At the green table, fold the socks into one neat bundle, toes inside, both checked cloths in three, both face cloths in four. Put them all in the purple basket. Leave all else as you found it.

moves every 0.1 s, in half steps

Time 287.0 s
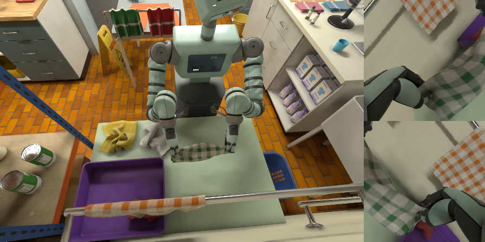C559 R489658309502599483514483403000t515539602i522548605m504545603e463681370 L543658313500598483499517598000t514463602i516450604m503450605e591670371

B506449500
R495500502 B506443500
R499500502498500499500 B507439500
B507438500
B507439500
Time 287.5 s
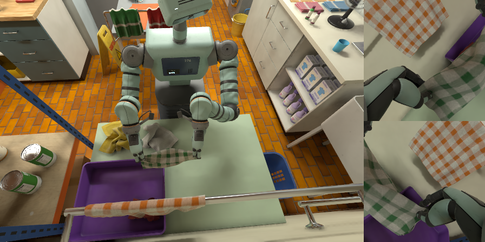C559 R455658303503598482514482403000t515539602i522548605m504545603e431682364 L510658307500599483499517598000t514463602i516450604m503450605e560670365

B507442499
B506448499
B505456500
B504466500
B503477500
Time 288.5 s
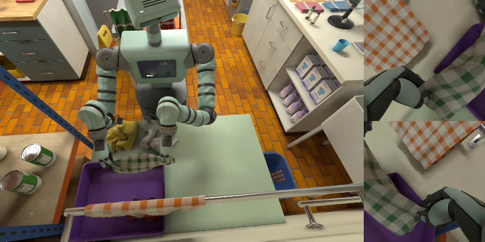C559 R430658298503598482514482403000t516539602i522548605m504545603e401682359 L484658302500598483499517598000t514463602i516450604m503450605e530670360

hold
hold
hold
hold
hold
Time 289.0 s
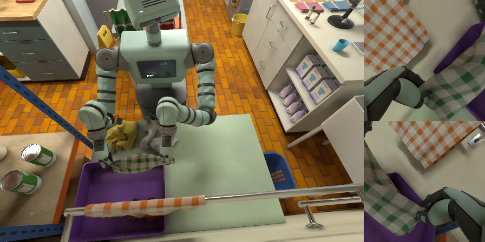C559 R429658298503598482514482403000t516539602i522548605m504545603e401682359 L484658302500598483499517598000t514463602i516450604m503450605e530670360

hold
hold
hold
hold
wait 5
R472500503 L474500504e500482491
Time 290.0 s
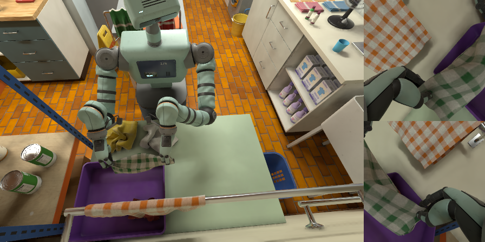C559 R429658298503598482514482403000t516539602i522548605m504545603e402682359 L484658302500598483499517598000t514463602i516450604m503450605e530670360

R446502502500498500500 L448502503500502500500e491470485
R439504504 L440504502e490466483
R442506503500498500500 L442506503e487468485
R451508502 L450508504499502502500e488472488
R455508504 L456508505e491474490
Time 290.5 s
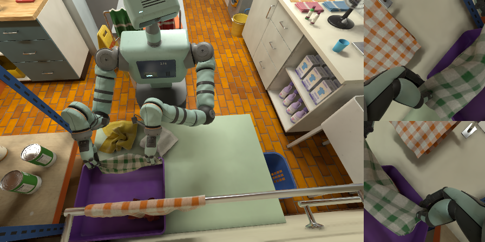C559 R414660299503598482516482403000t516539602i522548605m504545603e393684362 L468660303500598483501517598000t514463602i516450604m503450605e527662356

R463512505501498503500 L465512504500502500500e490482493
R470514504 L472514505500502500500e493486497
R479516504500498500500 L478514506499504502500e496494498
R487518505 L489516506
R495526507 L495526507502502501500
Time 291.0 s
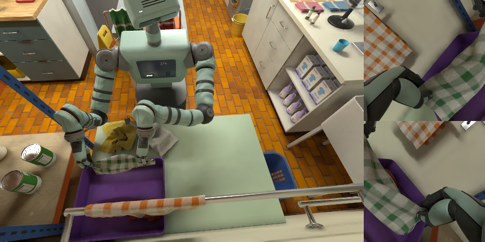C559 R407665299503598483517483403000t516539602i522548605m504545603e388687366 L461664303500598482503518598000t514463602i516450604m503450605e525659355

R499534506502500501500 L499534506
R501546507 L501546507502500501500
R501556507502500501500 L502556505
R500560504502500501500 L502560505502500501500
R500562504502500501500 L502562505503500499500
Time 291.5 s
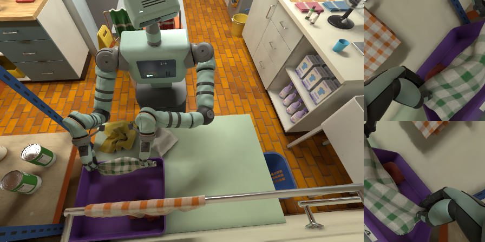C559 R406678300503599485518484403000t516539602i522548605m504545603e388694375 L461678304499599484503516599000t514463602i516450604m503450604e527667358

R500558504502500501500e505526533 L500558504503500499500
R501552503503500499500 L499552502502500501500e508514506
R502542495504500500500 L502544495504500502500
R502534486504500502500 L505534485504500500500
R503528473504500502500 L503528473504500500500
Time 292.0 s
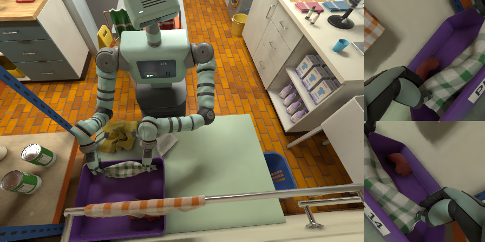C559 R406692299502599488518488402000t516539602i522548605m504545603e388699381 L461692303500599488503512599000t514463602i516450604m503450604e529670360

R505526465504500502500 L505526465504500502500
R504526462504500502500 L503526464504500502500
R504526467 L504526467504500500500e493480490
R502524470502500501500 L504524471e495480491
R502526475503500499500 L502524475502500501500e491490496
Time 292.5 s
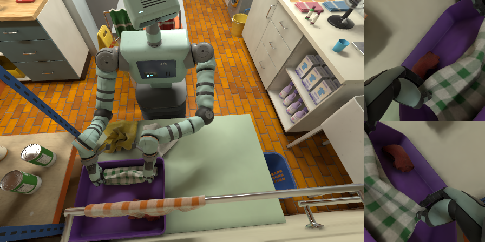C559 R407700289501600492518492402000t516539602i522548605m504545603e389696376 L462700293500600492503508600000t514463602i516450604m503450604e527667358

R503526479503500499500 L503526477
R503526479502500501500 L503526479502500501500
R502526481502500501500 L503526479504500502500
R502526481502500501500 L504524482
R503524484502500501500 L503524484502500501500
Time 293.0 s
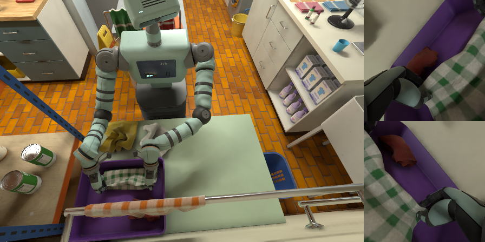C559 R408707283501600495518495402000t516539602i522548605m504545603e390694374 L462707287500600495503505600001t514463602i516450604m503450604e523666358

R502522486502500501500 L502524486503500499500
R501514492 L501514492
hold
hold
hold
hold
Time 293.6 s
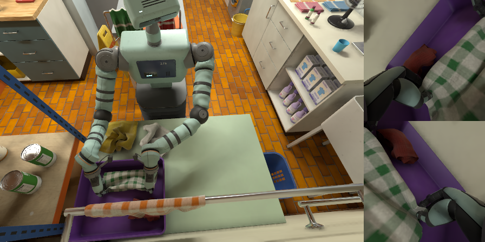C559 R408711281501600496518496402000t516539602i522548605m504545603e391693373 L462711285500600496503504600000t514463602i516450604m503451604e520665358

hold
hold
R502498501
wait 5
R501500498m500495498 L504504500t502482491i500515494m501506497
R502500496502502501500t499512494i495487494m500498499 L505504498500498500500t501484493i501514495
Rt498497500i496496498m499503501 Lt501490496i501511497m501504499
R503500499t497491502i497500500m499505502 L503502497t499502500i501503499m500499500
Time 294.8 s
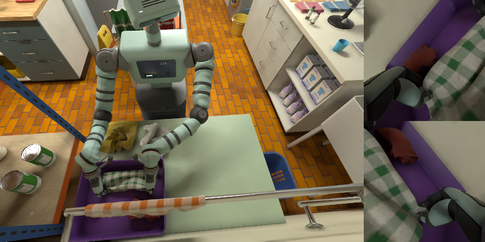C559 R408711280501600497517497401000t515537603i519549605m504546604e391693372 L462711284500600496503504600001t515464602i518450605m504450605e520665358

R502500496t498485502i498505500m500510502 L503502497500498500500t498511502i500497500m500496500
R502500496500502500500t498488502i498503500m500506501 L503502499t498510502i500498500m499498500
R501500498t499485501i499508500m500508501 L503502499t498514502i500493500m500494500
Rt499490501i500502500m500501500 L501500498502498501500i500496500m500497500
R500500500t499487500i501506500m500505500 Lt499515501i500494500m500494500
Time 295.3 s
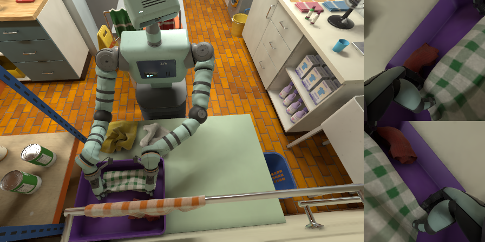C559 R408711279501600497516497401021t512521605i517555605m503555606e392692371 L462711283500600497501503600020t513477604i518444605m504444605e519665357

R501502498500502500500t500492500i500502500m500501500 L500502500i500498500m500498500
Rt500488499i500507500m500507500 Lt500514500i500494500m500495500
R500500500t500492499i500503500m500503500 L502500501500498500500t500509500i500497500m500498500
R501500498t501488499i500507500m500507500 L500500500t500512499i500494500m500494500
R501500498500502500500t501493500i500504500m500504500 L500500500m500496500
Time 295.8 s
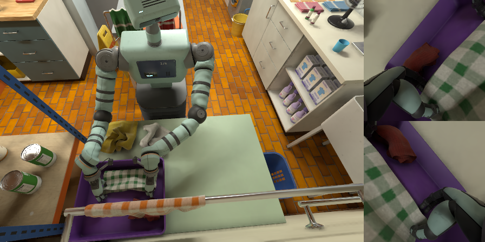C559 R408712278501600498515498401040t512510603i518562606m503562606e392692370 L462712282500600498500502600040t512490604i518438605m503438605e518664357

Rt501491500i500506500m500506500 L503500499t500510499i500494500m500493500
R502500501t501492500i500505500m500505500 L503500499500498500500t500508499i500494500m500494500
R502500501500502500500t501492500i500506500m500506500 Lt500507500i500494500m500494500
R502500501t501493500i500505500 L500500500t500507500i500494500m500494500
R502500501t501493500i500505500m500505500 L500500500500498500500
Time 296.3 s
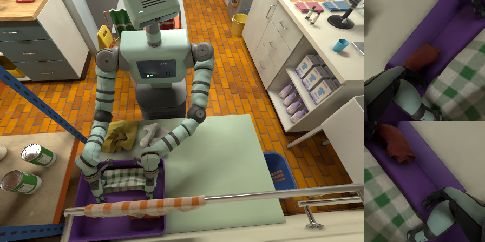C559 R408712277501600498513498401055t513502604i518570606m503570606e392691370 L462712281500600498499502600058t512500603i518429605m503429605e517664357

R500500500t501493500i500505500m500505500 L500498500t501505500i500495500m500495500
R500500500500502500500t501494500i500504500m500505500 Li500496500m500496500
Rt500495500i500504500m500505500 Lt501503500i500495500m500495500
R502496501t500495500i500504500m500504500 L502496501m500496500
R502492501t500495500i500505500m500504500 L502492501t500502500i500497500m500496500
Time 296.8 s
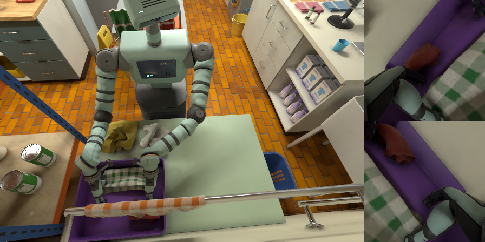C559 R408711277501600498513498401070t513495604i518577606m503577606e393691369 L463711281500600498498502600069t513504604i518423605m503423605e516663357

R500488500i500504500m500504500 L500488500t500501501i500496500m500496500
R499484502t500502500 L500484500t500499501i500497500
R501480503t500505501 L501482503498498499500t500497501
R501478503497500501500 L502478505
R501472503496500500500 L500472504497500501500
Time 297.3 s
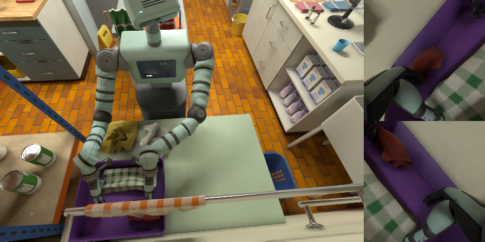C559 R408707277500600497513497401071t513497605i518580606m503580606e393690368 L462706281500600497497503600070t513503605i518420605m503419605e517662357

R500468504 L501470503496500500500
R500464504497500501500 L500466504
R500458504496500500500 L499460506496500498500
R501454507496500498500 L501454507e512482492
R501456507498500499500 L501454507497500501500e512482492
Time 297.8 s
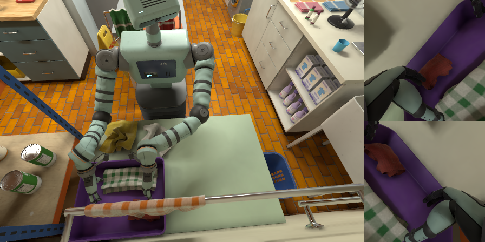C559 R408696278501600494513494401070t513498605i518580606m503581606e393689367 L462695282501600494497506600070t513502605i518420605m503419605e520659355

R500472504 L500472504
L501490503
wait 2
R501498503 L501500503
hold
R501500503t500501500i500499500m500498500 Lt500498500i500502500m500502500
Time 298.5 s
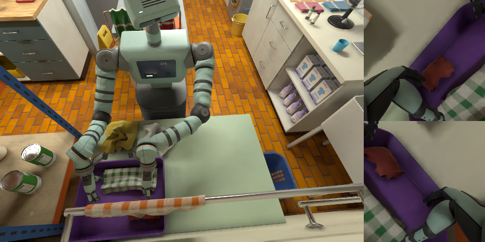C559 R408693278501600494513494401070t513498605i518580606m503580606e393688366 L462693282500600493497507600070t513502605i518420605m503419605e521658355

R502506510t500502500m500499499 L493506506t500496500i500503500
R501512518502502501500t500509501i500494501m500497500 L487514510503498499500t500499500m500502500
R500516520504504502500t499503500i500497500m500497500 L484516512t500498500i500502500
R503518519504504500500i500499500m500498500 L482516512502498501500t500490500i500507500m500504500
R503516517t500509500i500495500m500496500 L487516510504496502500t499496500i500503500m500504500
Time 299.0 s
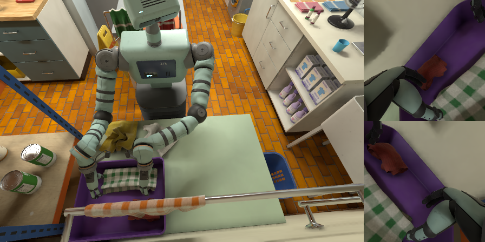C559 R408697282501600496510496401061t513503605i518576606m503577605e393691369 L458697284500600496496504600058t513495605i518426605m503423605e517659355

R502516514502502501500t500501499i500499499m500496500 L490516509504496500500t500493500i500506500
R501516513504502502500t500501499i500498499 L490516509504498500500t499500500i500501500m500502500
R501516513504502500500t500500499i500498499m500496500 L490516507t500498500i500503500
R502518510504504500500t500503500i500497500m500498500 L495516507502498501500t500490499i500508500m500505500
R501518507t500512499i500492500m500495499 L497518507504496500500t500499500i500501500m500504500
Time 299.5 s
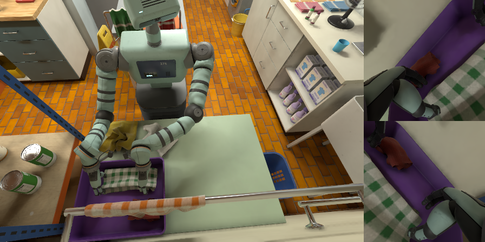C559 R409703285500600499508499400051t513507604i518572605m503572605e394693372 L456702286500600499493501600046t513488605i518432605m503428605e513661356

R501518507502502501500t500503500i500497500m500499500 L499520506t500494500i500504500m500504500
R499520506t500499500i500501500 L499520506500500500500t500504500i500497500m500501500
R500522504i500503500 L500522504
R500524504t500497500 L500522504i500497500
R500522504 L502522505
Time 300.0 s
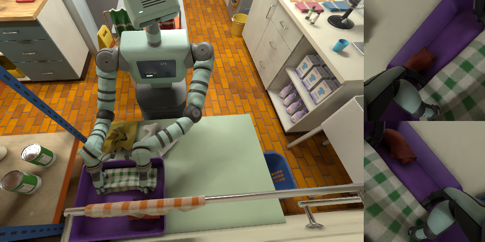C559 R408709286500600500507500400049t513509604i518571605m503571605e393695374 L456709287500600500493500600049t513491605i518430605m503430605e512663358

R500520504 L502520505t500501500
R501514503 L501514503
R501510503t500497500i500502500m500502500 L501508503t500503500i500498500m500498500
L501504503m500497500
Rt500496500 Li500498500
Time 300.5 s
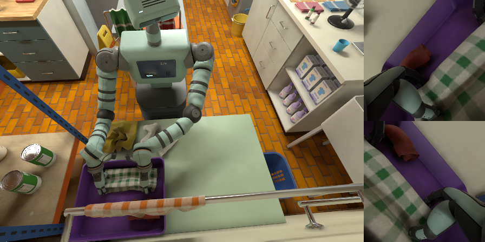C559 R408712286500600500507500400051t512508604i518572605m503572605e393696376 L456712287500600500493500600053t513493605i518428605m503427605e512665358

R502502501 L500500500m500498500
Rt500495500 Lt500502500
Rt501495500
Rt501494500i500502500m500502500 Lt500504500i500497500m500498500
R500502500t501492500i500503500m500503500 L500500500t500504500
Ri500502500m500502500 L501500498t500505500
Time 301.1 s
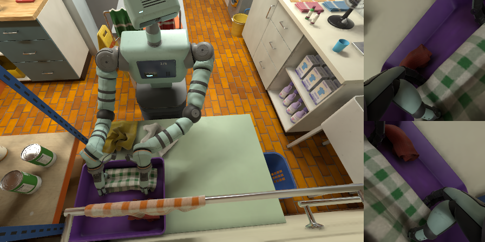C559 R409712286500600500507500400057t512505605i518575605m503574605e393696375 L456712287500600500493500600058t512496605i518425605m503425605e511664358

R501502498t501490500i500503500m500504500 L502500496t500506500i500497500m500498500
R502502496m500502500 L502498496t500506499m500497500
R500500496t502489499i500504500m500504500 L502498496t500507499i500496500m500496500
R500500496t502490498i500504500m500504500 L502500495t500506499i500496500m500496500
R502500496t502490498i500505500m500505500 L501500494t500503500i500496500m500496500
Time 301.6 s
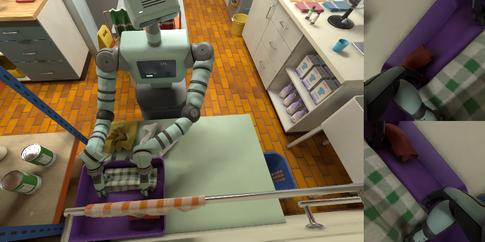C559 R409712284500600500507500400072t513495604i518579605m503579605e393695374 L456712285500600500493500600071t513504604i518420605m503420605e510663358

R502500496t501492498i500504500m500504500 L500498496t500500501
R502500496t501493499i500504500m500504500 L502498496t500501501i500497500m500496500
R502498496t500496499i500503500m500503500 L502498495
R502498496t500497499i500503500m500504500 Lt501503499i500496500m500496500
R502498496i500504499m500505500 L501498498t501503499m500497500
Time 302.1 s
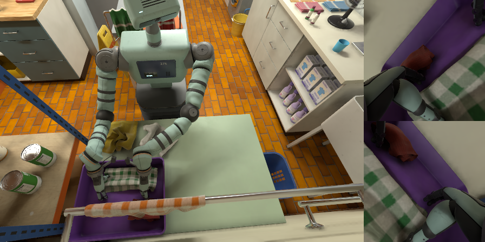C559 R409712282500600500507500400081t514486602i518586605m503585606e393694373 L456712283500600500493500600080t513507604i518414605m503415605e509662358

R501498498t499502501 L501498498t501505498i500496499m500496500
Rt499504502 Lt500503499
Lt500501500
hold
hold
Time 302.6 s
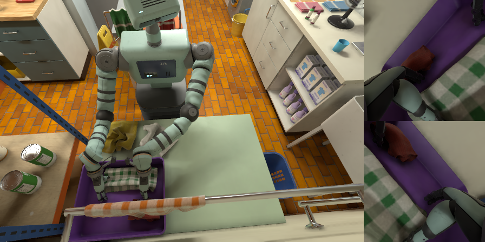C559 R409712282500600500507500400081t513490603i518588604m503588606e393694372 L456712283500600500493500600081t513510603i518413605m503412605e508662358

hold
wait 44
R500496500 L502496501
R502490501 L502490501
R501484503498500499500 L501484503497500501500
R501480503496500500500 L500480504494500499500
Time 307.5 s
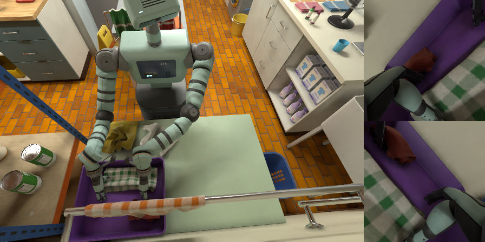C559 R409710282500600500507500400081t513490603i518588604m503588606e393694372 L456710283500600500493500600081t513510603i518413605m503412605e509661358

R501472503494500499500 L501474503494500499500
R501466503494500499500 L501468503496500500500e512488492
R499460502494500499500 L500460504496500500500
R499454502496500500500 L501454503494500499500
R501448503496500500500 L501448503494500499500
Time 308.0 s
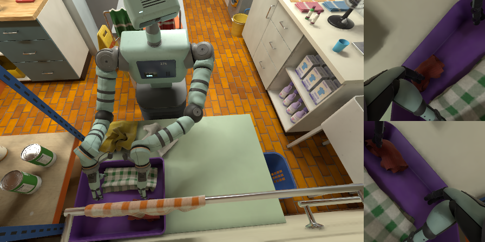C559 R409699282501600494507494400081t513490603i518588604m503588606e393693371 L456699283501600493493507600081t513510603i518413605m503412605e513659356

R501448503494500499500 L501446503496500500500
R501466503 L501466503
R501488503 L501490503498500499500
L499498502
hold
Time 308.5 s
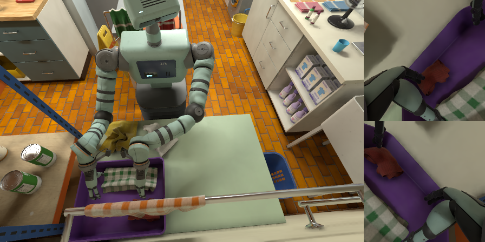C559 R409693282501600491507491401081t513490603i518588604m503588606e394691369 L456693283501600491493509599081t513510603i518413605m503412605e514657355

hold
hold
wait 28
R502512514508500501500 L493512516508500501500
R503526528514500502500 L485526528515500500500
R502530529517500501500 L483530529517500501500
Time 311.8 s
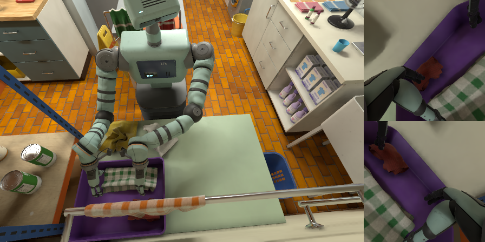C559 R409697286500600499507499400081t513490603i518588604m503588606e394692370 L454697287500600499493501600081t513510603i518413605m503412605e512658356

R502530525519500502500 L483528528519500502500
R503526519519500502500 L490526522519500502500
R502522514517500501500 L493524516516500503500
R501520512 L497522512510500502500
R500520509 L500520509
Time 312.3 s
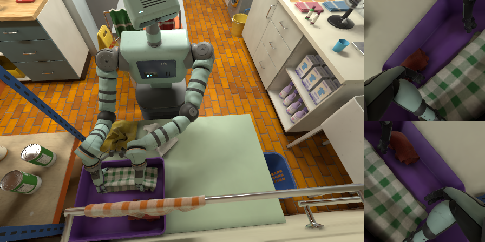C559 R409705290499599512507512401081t513490603i518588604m503588606e396693371 L451705292499599513493487599081t513510603i518413605m503412605e508660357

R501518507 L501518507
R499516506502500501500 L501516507
R500516504 L499516506
R502516505 L500514504
R500512504 L501512503
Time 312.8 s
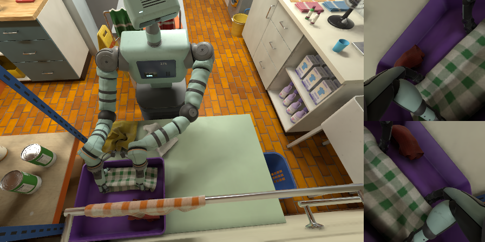C559 R409709291499599513507513401081t513490603i518588604m503588606e396695373 L451709293499599512493488599081t513510603i518413605m503412605e508662358

R501510503 L501510503
hold
hold
hold
hold
Lm500499500
hold
hold
hold
Lm501500500
L501500503
hold
hold
hold
Lm499500500
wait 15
Lm500501500
hold
hold
hold
hold
hold
R501500503 L502500501
R501502503 L502502501m501500500
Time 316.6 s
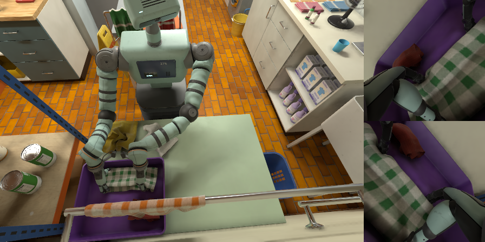C559 R409711291499599513507513401081t513490603i518588604m503589605e396696374 L451711293499599512493488599081t513510603i518413605m504412605e508663359

R500502500
L502500501
R501500498m501500500 L501500498
R502500495 L502500496m499499501
R501500492 L502500495
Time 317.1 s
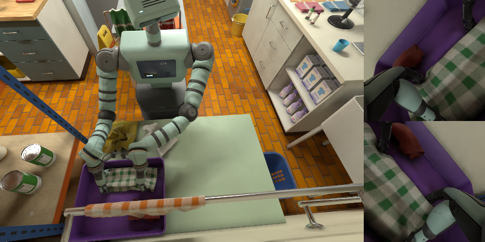C559 R409711290499599512507512401081t513490603i518588604m504587605e396695373 L451711292499599512493488599081t513510603i518413605m504413606e507662359

R501500492 L501500492m499498500
R502500490m500503499 L502502490e491482496
R501500487 L500502489m500496499e491480496
R502500486m500504499 L502500486e488482497
R503500484m500501500 L502500486e486482498
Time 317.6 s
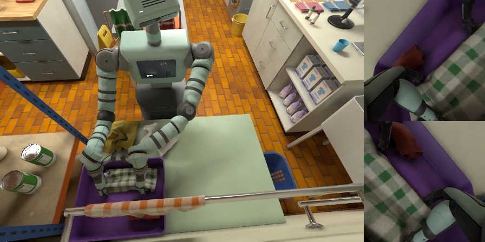C559 R410711287499599513507513401081t513490603i518588604m504588605e396693371 L451711288499599512493488599081t513510603i518413605m503411605e505658358

R502500481 L502498486m500498500e480480500
R502500481m499502500 L503498484e475478502
R502500481 L502498481e467476505
R503500479m499503500 L502498481m500501500e462478507
R501500487m500503500 Le476486505
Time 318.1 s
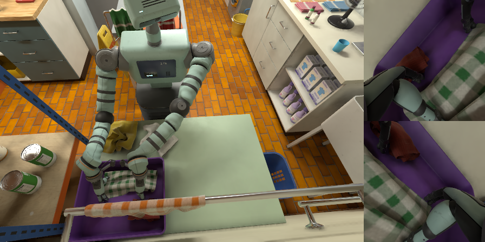C559 R410711281499599513507513401081t513490603i518588604m503587605e396689366 L452711283499599513493487599081t513510603i518413605m503411605e497652359

Rm500505500
L502498501
Rm500504500
hold
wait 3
R501484503496500500500 L500480504494498499500
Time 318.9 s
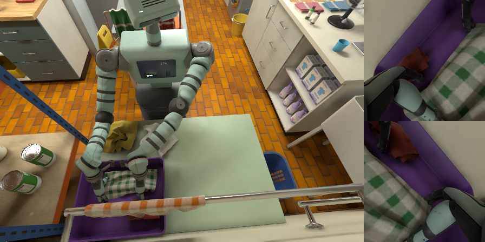C559 R410711281499599512507512401081t513490603i518588604m503589605e396689366 L452711283499599513493487599081t513510603i518413605m503411605e496652359

R501466503490500498500 L500464504490500498500e550496481
R502458505487500499500m500499500 L504460506489500500500
R502458505489500500500m500498500 L503460508489500500500
R500458504489500500500m500497500 L501460507489500500500
R500458504489500500500 L501460507489500500500
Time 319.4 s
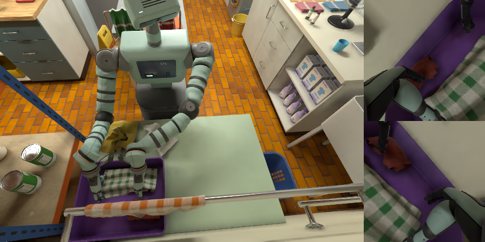C559 R410700281500600502507502400081t513490603i518588604m503590605e395690367 L452700284500600502493498600081t513510603i518413605m503411605e508650355

R500458504489500500500m500499500 L501460507489500500500
R500462504489500500500 L499464506490500498500
R500478504 L501478503
R501492503 L501492503
hold
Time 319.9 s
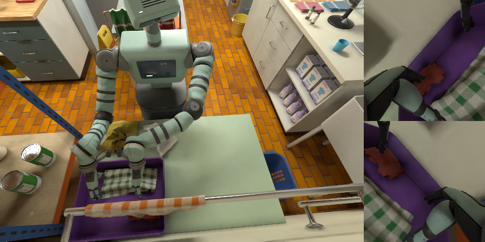C559 R410693281500600495507495400081t513490603i518588604m503589605e395690367 L452693284501600495493505600081t513510603i518413605m503411605e511648353

hold
hold
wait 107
R501500503500498500500t500503501i500499501m500497500 Li500501500
R497504501500496500500i500497501 L497504503t500499500
R495510502500494500500t500506501i500494501 L490510502502500501500t500493502i499504501m500503500
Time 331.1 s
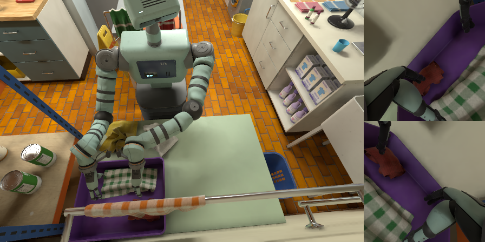C559 R410694281500600495509495401081t513493604i518586605m503586605e395690367 L451694284501600495493505600081t513509604i518416606m503411605e511649353

R495512502503492499500t500504501i500497501 L488512503t499499500i500499499m500502500
R495512502503492499500t500508501i500496501m500498500 L489512504502500501500t499495501i500500499m500505500
R496512500502494501500t499502500i500498500 L492514503t500495500i500499499m500505500
R497514501502492501500t499503500i500496500m500495500 L492514503502500501500i500501499m500507500
R497514501502492501500t500502499m500495500 L492514503t500496500i500504499
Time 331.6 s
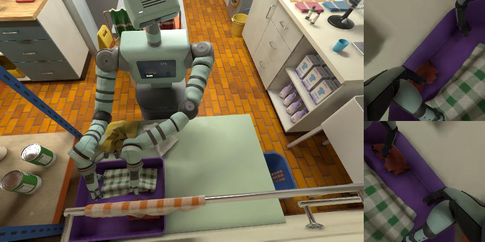C559 R408698281500600498517498401070t513499605i518580606m503582605e393690368 L448698285500600498492502600069t513502605i517422607m504419605e506650355

R497514501502494501500i500495499m500493500 L492514503502500501500t500496500i500503498m500505500
R499514502502492501500t500503500i500497500 L496514505t500496500i500494498m500505500
R498514504502492501500t500505500i500495500m500495500 L496514505503500499500t500494500i500488498m500505500
R499514502502492501500t500506500i500495500m500495500 L497514503t500496500m500505500
R499516502502494501500i500496500m500495500 L498514504t500496500m500505500
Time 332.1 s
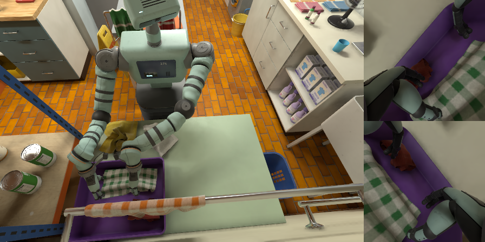C559 R407703281500600500524500403056t513505604i518573606m503574605e391690369 L446703285500600500492500600063t513495605i517413605m504426605e502651356

R499518502t500504500i500496500m500495500 L500518504t500496500m500505500
R501520503500498500500t500506500m500498500 L502520505t500496500e497500501
R500522504t500513499i500492499m500496499 L501522507t500495500i500507502e497498501
R499522506t500501500i500500499m500499500 L502522505t500486499i500514502m500504499e497502503
R500522504i500501500m500499500 L502522505t500499500i500506500m500501500e495504502
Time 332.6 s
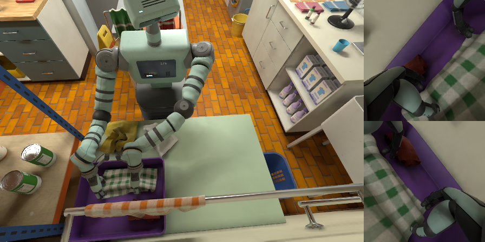C559 R407708282500600500525500403041t513515604i518567605m503569605e391692371 L446708286501600500493500600051t513488605i517419606m504431605e502652357

R500520504 L501520503i500506499e494504504
R500514504 L501514503i500506499e495502502
R501508503t500497500i500501500m500502500 L501508503t500499500i500502500m500501500e497498501
R501504503 Lt500499500i500501500m499500500e497496501
Rt500496500i500502500m500502500 Lt500503500m500497500
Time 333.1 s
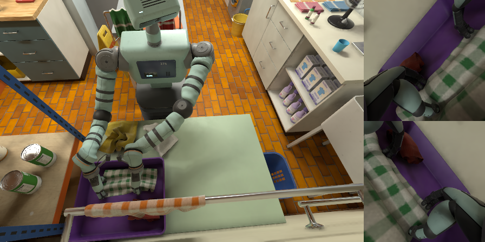C559 R407712282500600500525500403049t513509604i518571605m503571605e390693372 L446712286500600500493500600047t513488605i517426606m503431605e501652357

Rt500495500i500502500m500502500 Lt500507500m500495500
R502500501t500494500 L502500501t500507500m500495500e496492498
Lt500507500e496490498
Rt500494500i500502500m500502500 Lt500506500i500499500m500498500
Rt500494500 L502498501t500507499i500497500m500497500
